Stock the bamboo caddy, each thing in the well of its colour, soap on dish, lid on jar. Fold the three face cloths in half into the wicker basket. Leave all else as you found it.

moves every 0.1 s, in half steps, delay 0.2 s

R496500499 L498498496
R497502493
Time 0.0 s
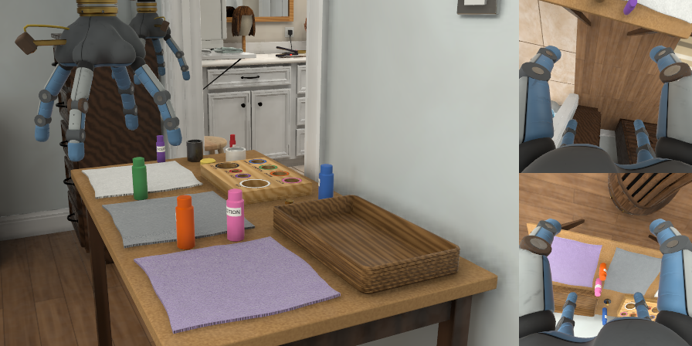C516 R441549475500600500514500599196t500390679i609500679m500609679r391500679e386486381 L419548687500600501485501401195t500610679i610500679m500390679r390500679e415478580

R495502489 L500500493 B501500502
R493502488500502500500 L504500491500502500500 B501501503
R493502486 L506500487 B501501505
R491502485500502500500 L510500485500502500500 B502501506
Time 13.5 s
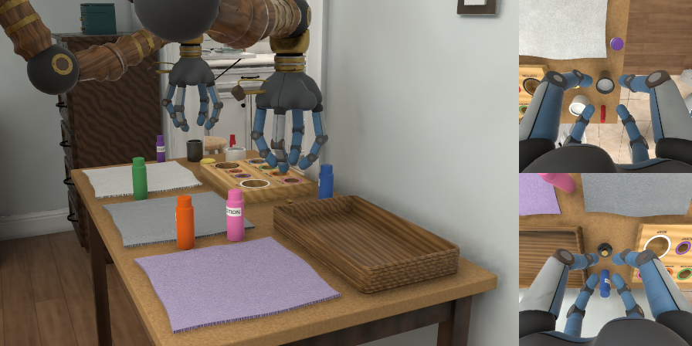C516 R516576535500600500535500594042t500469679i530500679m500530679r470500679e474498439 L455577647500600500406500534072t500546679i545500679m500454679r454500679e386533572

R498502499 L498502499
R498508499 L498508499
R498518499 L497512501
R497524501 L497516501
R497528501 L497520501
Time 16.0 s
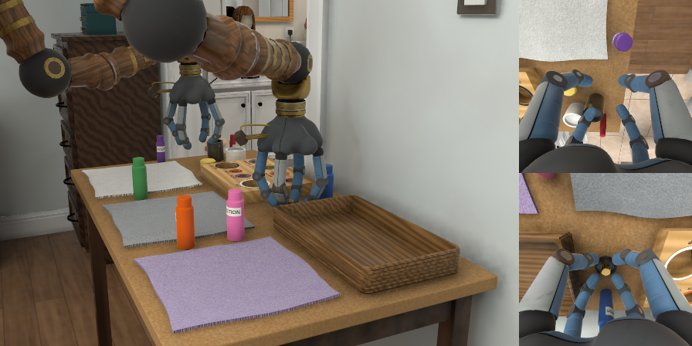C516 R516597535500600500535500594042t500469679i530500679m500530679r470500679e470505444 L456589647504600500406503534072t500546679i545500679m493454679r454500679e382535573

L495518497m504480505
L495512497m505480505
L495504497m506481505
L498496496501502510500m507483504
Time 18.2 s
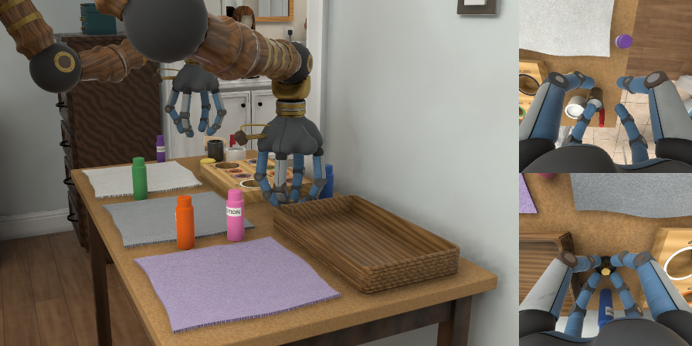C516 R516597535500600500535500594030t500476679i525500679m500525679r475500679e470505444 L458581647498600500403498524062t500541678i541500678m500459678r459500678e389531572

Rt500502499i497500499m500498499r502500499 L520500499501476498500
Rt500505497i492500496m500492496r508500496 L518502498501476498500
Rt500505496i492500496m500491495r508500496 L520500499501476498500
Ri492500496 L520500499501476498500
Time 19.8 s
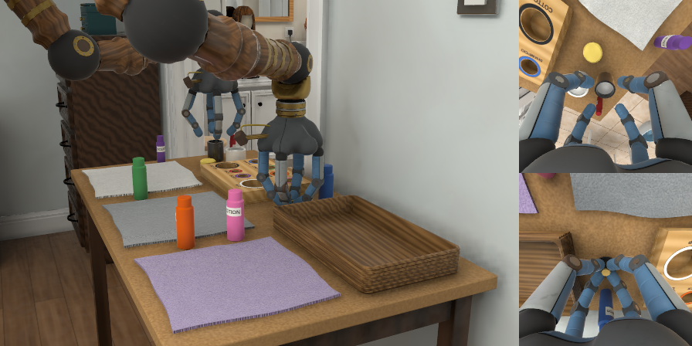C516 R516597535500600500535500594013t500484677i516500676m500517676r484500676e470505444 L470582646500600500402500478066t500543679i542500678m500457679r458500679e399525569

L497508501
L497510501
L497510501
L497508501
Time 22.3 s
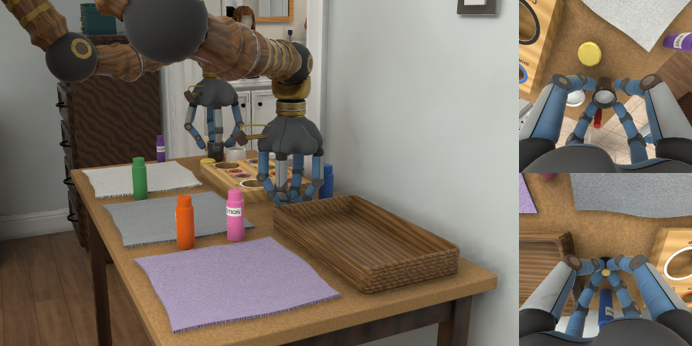C516 R516597535500600500535500594013t500484677i516500676m500517676r484500676e470505444 L470591646500600500402500478047t500534679i536500678m500467679r464500679e398526570

Lt500495500m500505500r504500500
Lt500500499i496500500m500500499r505500500
Lt500501499i501500500m500500499r505500500
Lr505500500
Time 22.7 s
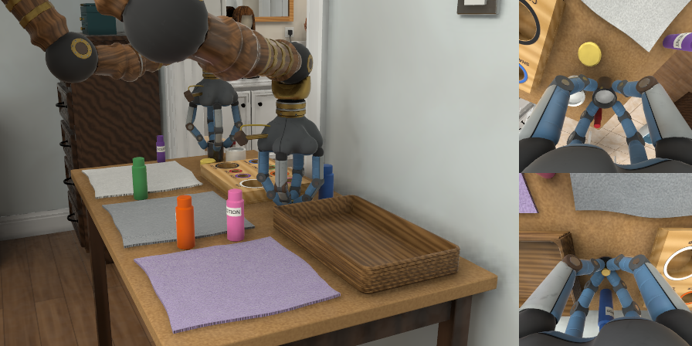C516 R516597535500600500535500594013t500484677i516500676m500517676r484500676e470505444 L470591646500600500402500478042t500530679i533500679m500469680r469500679e398526570

Lt500499499i498500499m500502499r501500499
Lt500494498i491500497m500509496r507500496
Lt500490496i484500494m500516493r513500493
Lt500488495i481500492m500518492r517500492
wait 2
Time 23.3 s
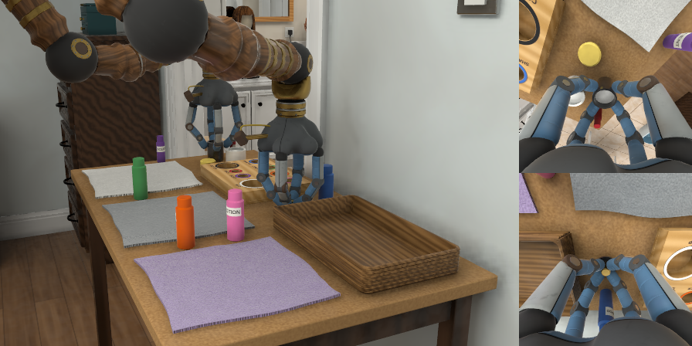C516 R516597535500600500535500594013t500484677i516500676m500517676r484500676e470505444 L470591646500600500402500478039t500529678i531500678m500470678r472500678e398526570

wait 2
L498496499
L498492499
L497486501
L497478501
L497468501
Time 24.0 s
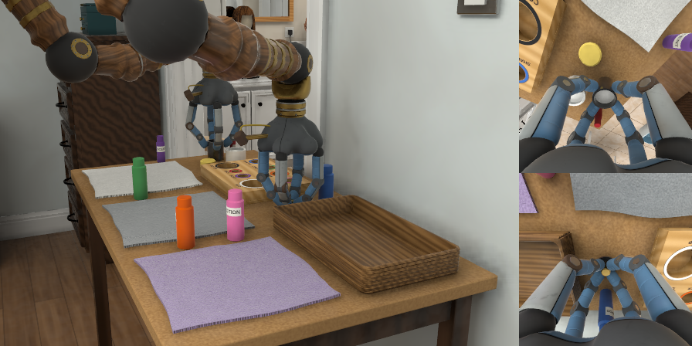C516 R516597535500600500535500594013t500484677i516500676m500517676r484500676e470505444 L470590646500600500402500478039t500529678i531500678m500471678r473500678e398526570

L498462499
L499458497
L501456491
L504464476e513490487
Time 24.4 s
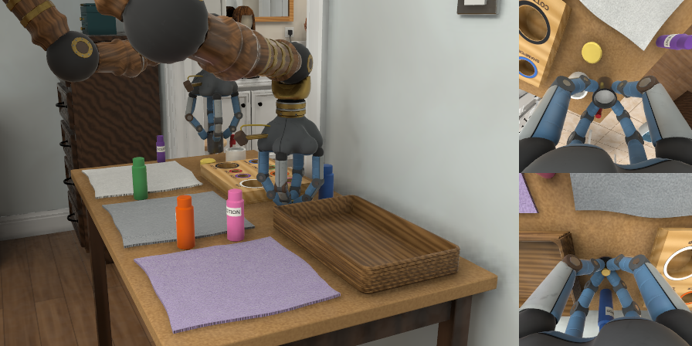C516 R516597535500600500535500594013t500484677i516500676m500517676r484500676e470505444 L470582646500600500402500478039t500529678i531500678m500471678r473500678e399525570

L505474463e509494479
L508486455
L509496453
L510498452
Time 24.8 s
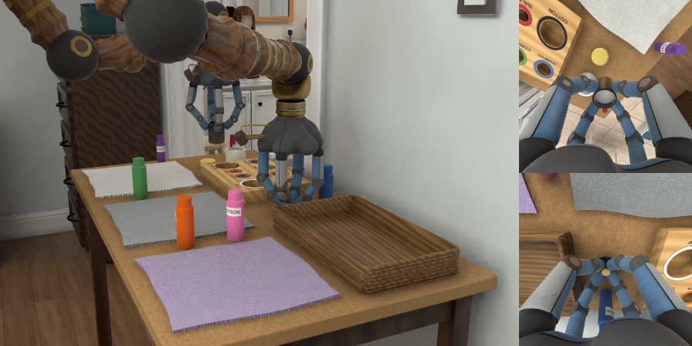C516 R516597535500600500535500594013t500484677i516500676m500517676r484500676e470505444 L471576639500600500402500478039t500529678i531500678m500471678r473500678e399525565

L510498452
Rt500508495i492500496r508500496 L510498452
L510500452
L508500451
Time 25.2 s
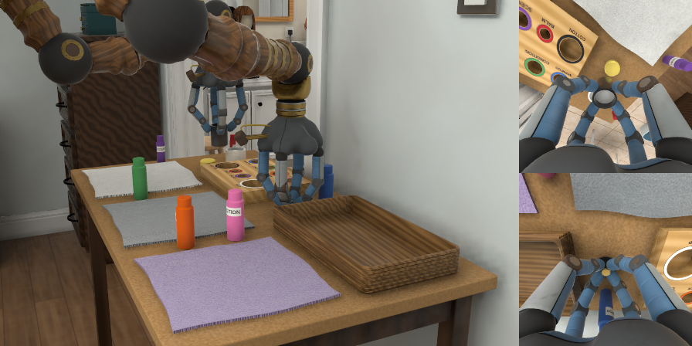C516 R516597535500600500535500594013t500485677i516500676m500517676r484500676e470505444 L474576628500600500402500478039t500529678i531500678m500471678r473500678e397527561

L507498452e500496478
L509498453e503496478
L510498452e502496479
L509498453
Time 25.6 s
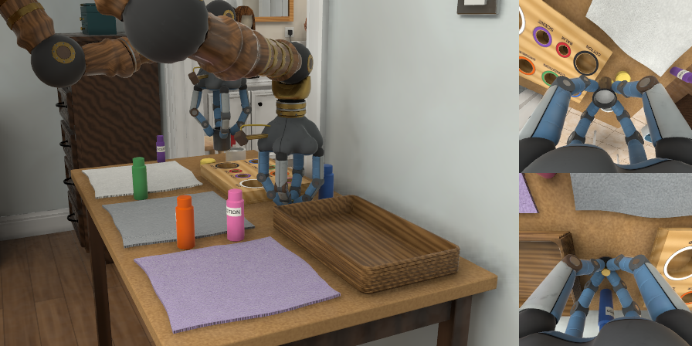C516 R516597535500600500535500594013t500485677i516500676m500517677r484500676e470505444 L477576617500600500403500478039t500529678i531500678m500471678r473500678e395527555

L508500455
L507504459
L505508467t500489495r515500493
L503514481
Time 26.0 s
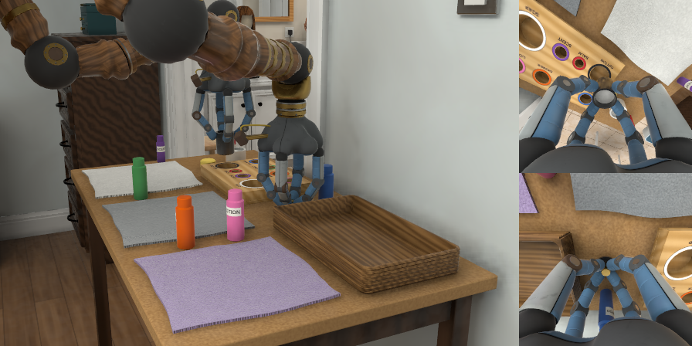C516 R516597535500600500535500594013t500485677i516500676m500517677r484500676e470505444 L479577607500600500403500478039t500529678i531500678m500471678r473500678e393528551

L499518494498500499500
L498514499
L497506501
hold
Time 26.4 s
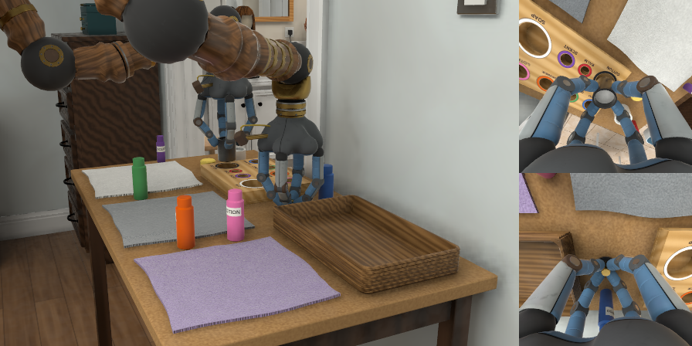C516 R516597535500600500535500594013t500485677i516500676m500517677r484500676e470505444 L480581604500600500403500478039t500529678i531500678m500471678r472500678e392528551

hold
hold
L497500501
hold
L497500501
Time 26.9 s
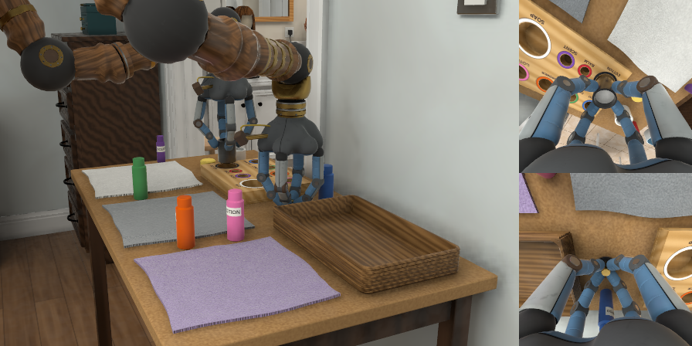C516 R516597535500600500535500594013t500485677i516500676m500517677r484500676e470505444 L480581604500600500402500478039t500529678i531500678m500471678r472500678e392528551

L497502501
L496504499
L496506499
L497508501
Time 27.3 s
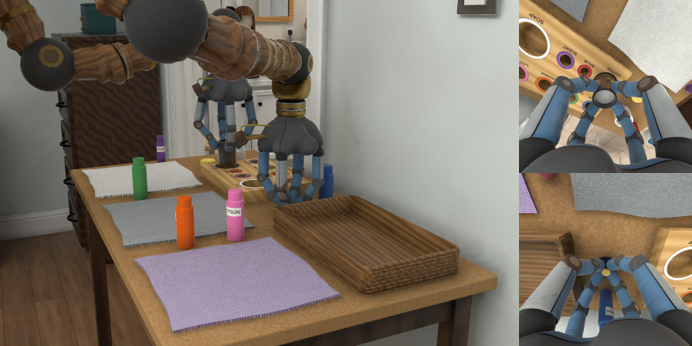C516 R516597535500600500535500594013t500485677i516500676m500517677r484500676e470505444 L480582604500600500402500478039t500529678i531500678m500471678r472500678e391528551

L497508501
Rt500507496m500489494 L496508502
L497508501
L497508501
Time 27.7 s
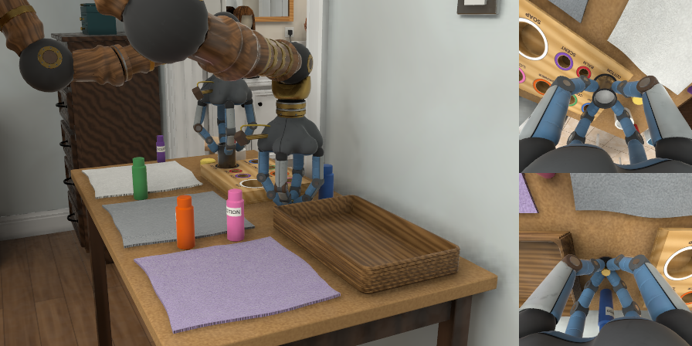C516 R516597535500600500535500594013t500485677i516500676m500517677r484500676e470505444 L480584604500600500402500478039t500529678i531500678m500471678r472500678e391529551

L497508501
L497508501m500516493r514499494
L497508501
L497508501
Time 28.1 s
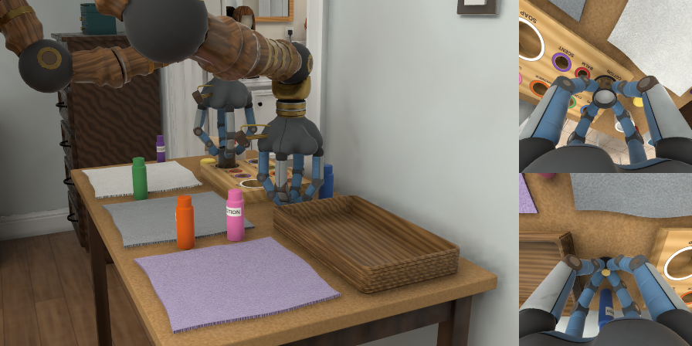C516 R516597535500600500535500594013t500485677i516500676m500517677r484500676e470505444 L480587604500600500402500478039t500529678i531500678m499470678r472500678e390529552

L497508501
L497508501
L497508501
L497508501
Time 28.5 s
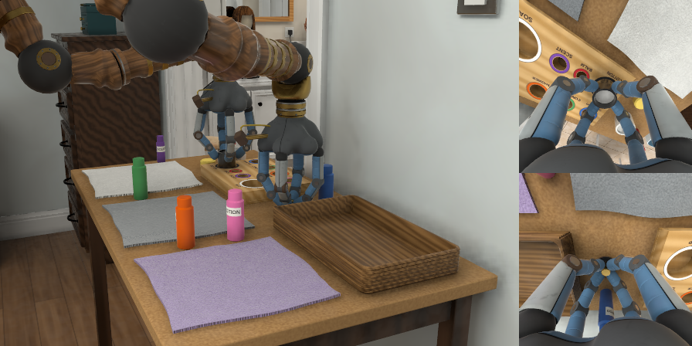C516 R516597535500600500535500594013t500485677i516500676m500517677r484500676e470505444 L480589604500600500402500478039t500529678i531500678m499470678r472500678e390530552

L497508501
L497498501
hold
hold
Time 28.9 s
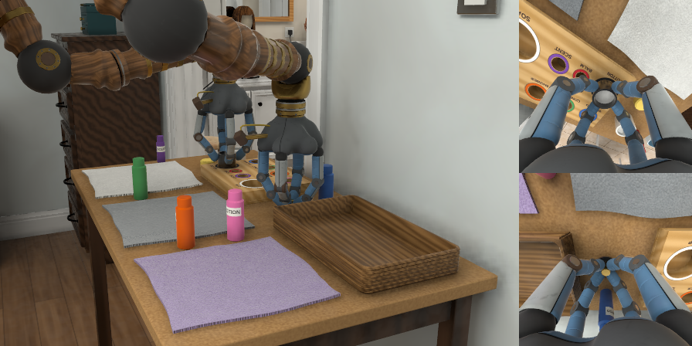C516 R516597535500600500535500594013t500485677i516500676m500517677r484500676e470505444 L480589604500600500402500478039t500529678i531500678m499470678r472500678e390530552

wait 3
Lt500494497i490501496m500509496r508500497
Lt500499500i499500500m500501500r501500500
Lt500501500i501500500m500499500r499500500
Lt500502500i501500500m500499500r498500500
Lt500502499i502500499m500498499r498500499
Lt500503500i502500500m500498500r497500500
Lt500508500i509500500m500491500r489500500
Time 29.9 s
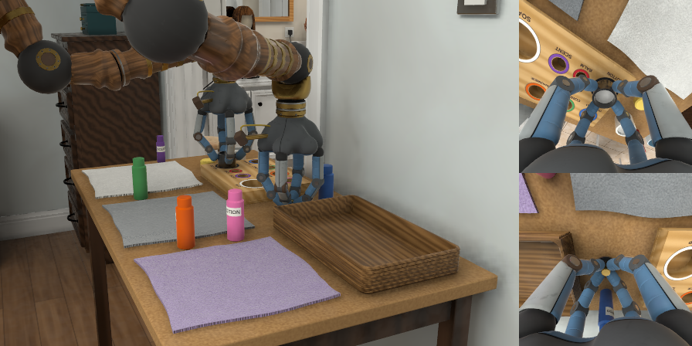C516 R516597535500600500535500594013t500485677i516500676m500517677r484500676e470505444 L480589604500600500402500478044t500532678i533500679m499468679r470500678e390530552

Lt500508501
Li505500500
hold
hold
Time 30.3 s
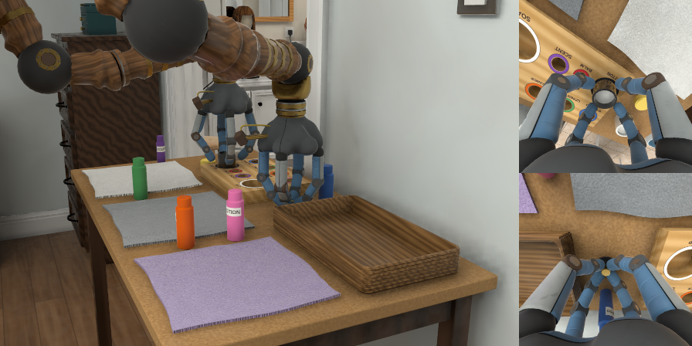C516 R516597535500600500535500594013t500485677i516500676m500517677r484500676e470505444 L480589604500600500402500478060t500539679i541500679m499460679r460500678e390530552

Lt500501500
Lm501500500
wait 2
R497496501 L497496501
R497494501 L497494501
R497488501 L497490501
R497480501 L497484501
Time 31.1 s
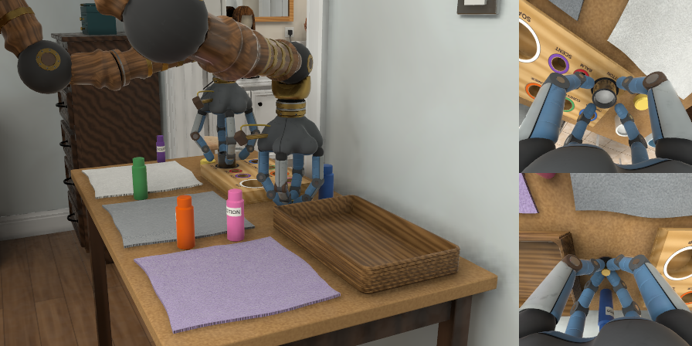C516 R516597535500600500535500594013t500485677i516500676m500517677r484500676e470505444 L480589604500600500402500478062t500541679i541500679m500459679r459500678e390530552

R497472501 L497476501
R497466501 L499472502
R497460501 L499466502502500501500
R497454501 L496460502
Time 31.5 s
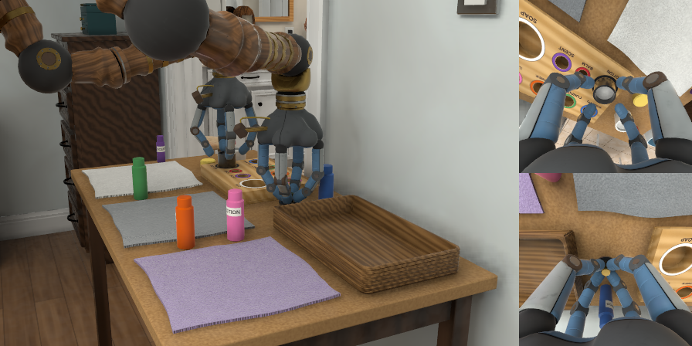C516 R516592535500600500535500594013t500485677i516500676m500517677r484500676e470503442 L480584604500600500402500478062t500541679i541500679m500459679r459500678e390529552

R496450502 L497458508500500500500
R494446506e516478501 L497458515
R490444515e519476508 L497462527500502500500
R485448526e518480519 L499472535500506500500t500498500i498500500m500502500r502500500
